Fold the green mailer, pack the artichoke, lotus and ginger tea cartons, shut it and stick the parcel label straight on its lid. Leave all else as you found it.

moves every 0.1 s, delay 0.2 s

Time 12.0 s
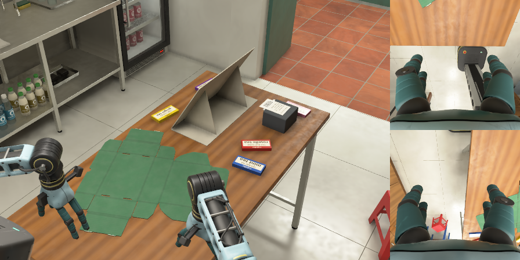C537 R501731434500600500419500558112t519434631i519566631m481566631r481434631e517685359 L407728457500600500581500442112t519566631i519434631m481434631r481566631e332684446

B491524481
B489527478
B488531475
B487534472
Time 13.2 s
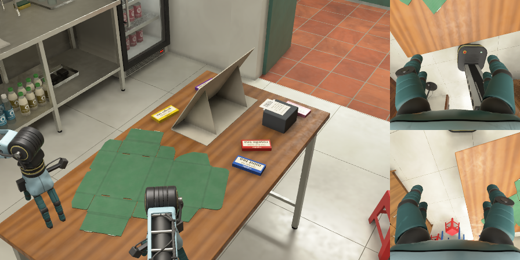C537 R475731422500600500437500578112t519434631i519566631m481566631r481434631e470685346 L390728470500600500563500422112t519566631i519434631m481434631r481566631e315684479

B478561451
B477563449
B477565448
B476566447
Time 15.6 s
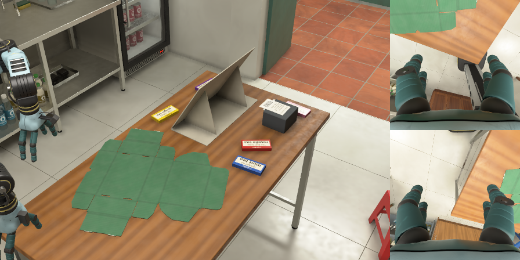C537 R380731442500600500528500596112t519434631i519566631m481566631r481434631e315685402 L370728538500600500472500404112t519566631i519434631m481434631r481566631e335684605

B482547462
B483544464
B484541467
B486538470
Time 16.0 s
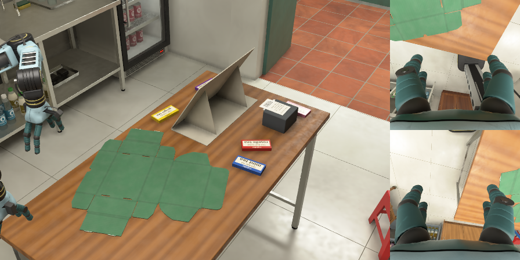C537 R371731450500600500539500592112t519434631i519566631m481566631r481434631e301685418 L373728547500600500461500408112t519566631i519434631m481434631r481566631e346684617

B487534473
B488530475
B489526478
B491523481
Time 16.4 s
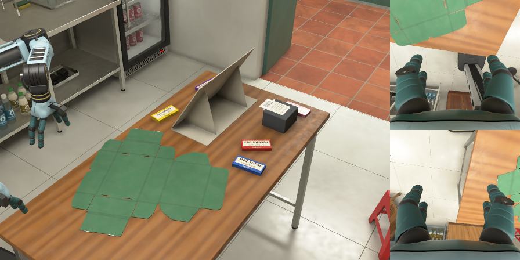C537 R365731457500600500547500589112t519434631i519566631m481566631r481434631e293685431 L375728553500600500453500411112t519566631i519434631m481434631r481566631e354684626

B493519485
B494515488
B495511491
B497507494
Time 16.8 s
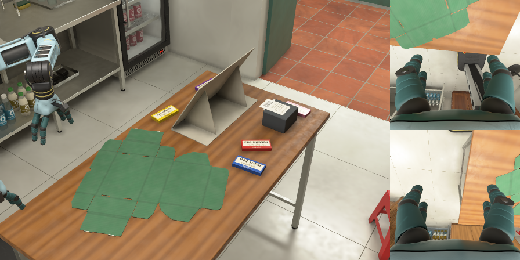C537 R362731461500600500551500586112t519434631i519566631m481566631r481434631e289685438 L377728557500600500449500414112t519566631i519434631m481434631r481566631e359684630

hold
B501505502
B503513507
B506523511
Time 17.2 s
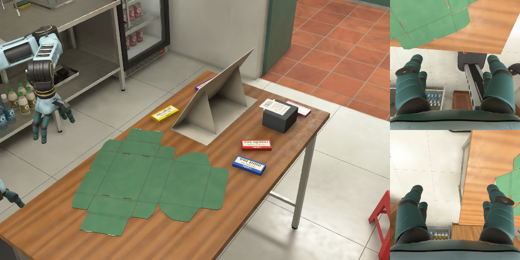C537 R361731462500600500551500586112t519434631i519566631m481566631r481434631e289685440 L377728557500600500449500414112t519566631i519434631m481434631r481566631e360684631

B508533516
B510542520
B511549523
B512555526
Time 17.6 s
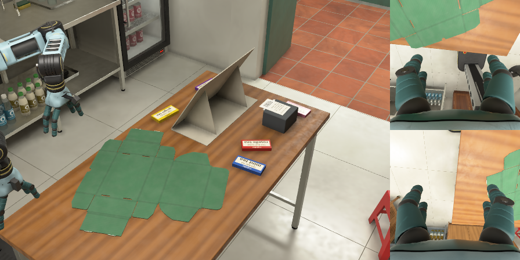C537 R375731477500600500548500588112t519434631i519566631m481566631r481434631e303685452 L386728573500600500452500412112t519566631i519434631m481434631r481566631e366684646

B513559528
B514561529
B514562530
B513560529
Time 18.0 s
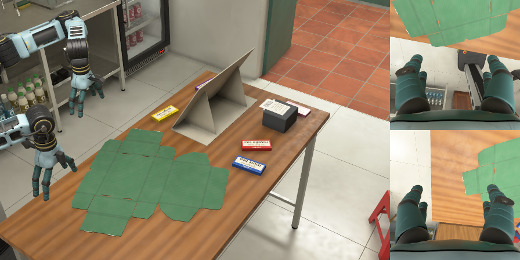C537 R398731505500600500540500592112t519434631i519566631m481566631r481434631e328685474 L401728602500600500460500408112t519566631i519434631m481434631r481566631e375684673

B512557527
B512552525
B511546522
B509538518
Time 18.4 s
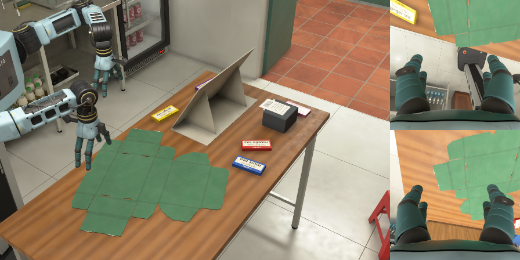C537 R419731537500600500532500595112t519434631i519566631m481566631r481434631e352685499 L414728633500600500468500405112t519566631i519434631m481434631r481566631e382684701

B506529514
B504519509
B502508504
hold
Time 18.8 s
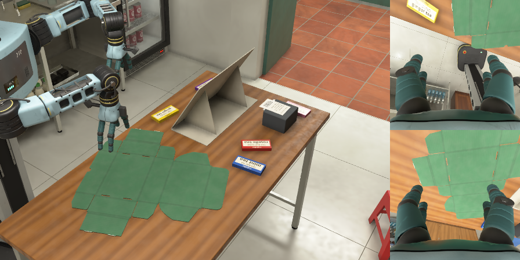C537 R429731554500600500528501596112t519434631i519566631m481566631r481434631e363685513 L420728650499600500472499404112t519566631i519434631m481434631r481566631e385684716

hold
hold
hold
hold
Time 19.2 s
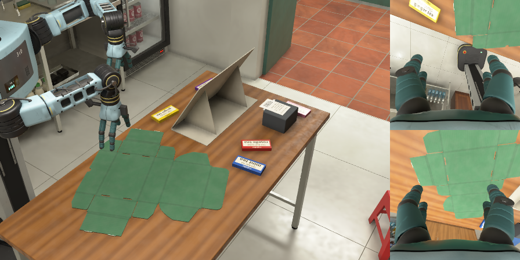C537 R428731553500600500528500596112t519434631i519566631m481566631r481434631e364685513 L419728649500600500472500404112t519566631i519434631m481434631r481566631e385684717

hold
hold
hold
R501508490499492499500t500509500i500491500m500491500r500509500 L507508491499500500500
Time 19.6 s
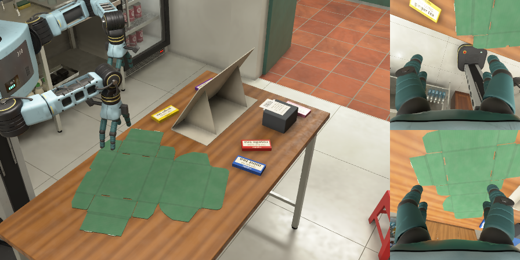C537 R429731554500600500528500596112t519434631i519566631m481566631r481434631e364685514 L420728650500600500472500404112t519566631i519434631m481434631r481566631e385684717

R505516482497484498500t500512500i500488500m500488500r500512500 L516517484498499499500
R507523475496478497500t500511500i500489500m500489500r500511500 L523523477497499499500
R508524472495477497500t500511499i500490499m500490499r500510499 L525525475497499499500
R507524472495477497500t500511500i500489500m500489500r500511500 L524525475496499499500
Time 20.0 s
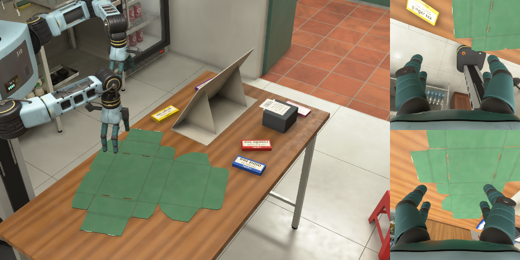C537 R431736549502600497513502599094t519445631i519556632m481556632r481444632e363687512 L424733645500600498473498404112t519566631i519434631m481434631r481566631e388684713

R507523473495477497500t500511500i500489500m500489500r500511500 L523524476496499498500
R507523473495477497500t500512500i500488500m500488500r500512500 L523524476496499498500
R507523473496477497500t500512500i500489500m500489500r500511500 L524524476496499498500
R507523473496477497500t500512500i500489500m500489500r500511500 L524525476496499498500
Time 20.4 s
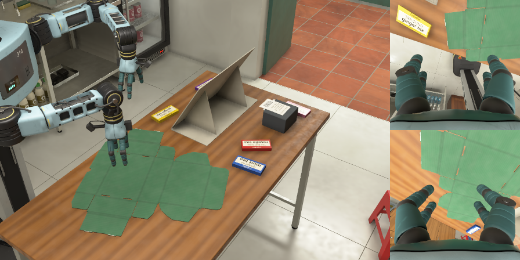C537 R434744539506600493485508599070t519458631i519544631m481544631r481456631e361691509 L433741637500600494474494404112t519566631i519434631m481434631r481566631e395686706

R507524473496477497500t500512500i500488500m500488500r500512500 L524525476496499498500
R507524473495477496500t500505500i500488500m500488500r500512500e495508494 L524525476496499498500
R507524473495477496500t500505500i500495500m500495500r500505500e494508494 L524525476496499498500
R507523474495477496500t500501500e495508495 L524524476497498498500
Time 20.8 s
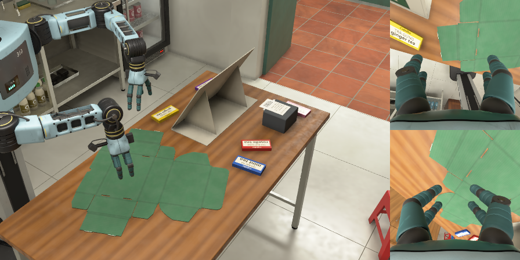C537 R437753529512599491458514590043t519472631i519531631m481531631r481469631e359694507 L442750628501599490475491404112t519566631i519434631m481434631r481566631e400690698

R507523473495477497500t500507499i500492498m500492498r500508498e495510496 L524525476497498498500
R507523473495477497500t500501500i500498500m500498500r500502500e497509497 L524525476496499498500
R508523473496477497500t500506499i500490498m500490498r500510498 L524524476496499497500
R507523474496477497500t500498500i500501500m500501500r500499500 L524524476496499497500
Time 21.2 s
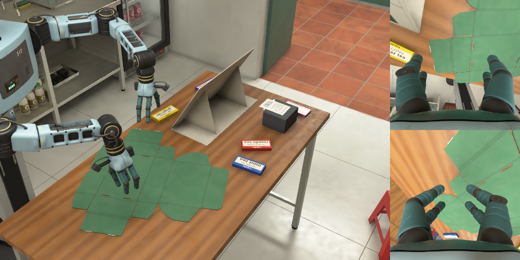C537 R440762520518598489435520573033t519476631i519525631m481525631r481475631e357697505 L451759620502599486477487404112t519566631i519434631m481434631r481566631e405694688

R507523474496477496500 L524525477496499498500
R507525477495477496500 L523530479496499498500
R507528481495477496500 L520535482496498498500
R506530488495477497500 L516540488496498498500
